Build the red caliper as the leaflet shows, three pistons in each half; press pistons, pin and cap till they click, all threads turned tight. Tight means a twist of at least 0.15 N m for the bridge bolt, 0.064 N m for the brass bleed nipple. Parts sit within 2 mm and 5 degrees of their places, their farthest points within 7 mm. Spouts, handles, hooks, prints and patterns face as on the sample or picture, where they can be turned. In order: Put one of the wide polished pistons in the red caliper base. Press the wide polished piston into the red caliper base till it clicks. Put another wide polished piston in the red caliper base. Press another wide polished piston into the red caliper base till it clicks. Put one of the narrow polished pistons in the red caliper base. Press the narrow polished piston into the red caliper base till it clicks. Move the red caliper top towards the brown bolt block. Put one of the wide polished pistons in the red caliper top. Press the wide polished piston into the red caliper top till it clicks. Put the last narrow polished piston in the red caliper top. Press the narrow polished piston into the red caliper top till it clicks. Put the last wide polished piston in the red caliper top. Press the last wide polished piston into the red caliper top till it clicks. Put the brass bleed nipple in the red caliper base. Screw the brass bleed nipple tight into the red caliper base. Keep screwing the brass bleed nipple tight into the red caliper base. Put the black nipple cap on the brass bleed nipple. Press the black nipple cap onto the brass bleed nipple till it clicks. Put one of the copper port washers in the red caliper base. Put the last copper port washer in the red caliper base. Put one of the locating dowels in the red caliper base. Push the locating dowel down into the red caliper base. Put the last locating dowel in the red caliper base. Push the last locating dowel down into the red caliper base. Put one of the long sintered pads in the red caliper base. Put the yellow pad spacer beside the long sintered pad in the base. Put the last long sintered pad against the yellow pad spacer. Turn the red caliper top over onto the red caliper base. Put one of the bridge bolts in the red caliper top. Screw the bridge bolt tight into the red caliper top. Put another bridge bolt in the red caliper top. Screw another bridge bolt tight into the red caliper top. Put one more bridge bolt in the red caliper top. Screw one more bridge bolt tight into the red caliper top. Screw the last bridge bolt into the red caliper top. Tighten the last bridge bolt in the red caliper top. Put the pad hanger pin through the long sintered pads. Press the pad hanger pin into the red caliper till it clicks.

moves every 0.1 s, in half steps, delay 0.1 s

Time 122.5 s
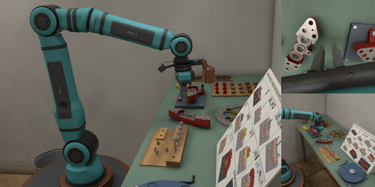C519 R535614533500600501498499600017

R453510370497514500500
R453510370497514500500
R453512370499514501500
R453510370499514501500
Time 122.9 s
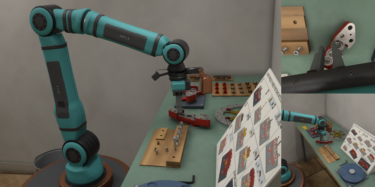C519 R528616511500600501507499600017

R453510370499514501500
R453510370497514500500
R453512370497514500500
R453512370497514500500
